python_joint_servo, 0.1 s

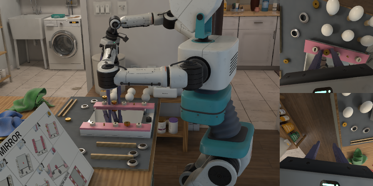R joints 118 12 -125 54 -63 71 38, 673 -153 174, 32 -2 -95, 7 100 0, 56. L joints 88 24 -82 90 89 -97 -162, 482 86 66, 0 0 -100, -74 -67 0, 38. Torso joints 290. Base. Camera -273 1343 651, 41 -84 -35, -90 -43 -2
right.servo_j([2.055, 0.215, -2.174, 0.937, -1.105, 1.236, 0.657])
right.gripper.move(0.056)
left.servo_j([1.544, 0.417, -1.437, 1.568, 1.545, -1.696, -2.833])
left.gripper.move(0.038)
torso.move(0.290)
base.move(0.000, 0.000, 0.000)

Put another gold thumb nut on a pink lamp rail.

right.servo_j([2.055, 0.215, -2.174, 0.938, -1.105, 1.236, 0.658])
left.servo_j([1.549, 0.417, -1.433, 1.567, 1.550, -1.702, -2.831])
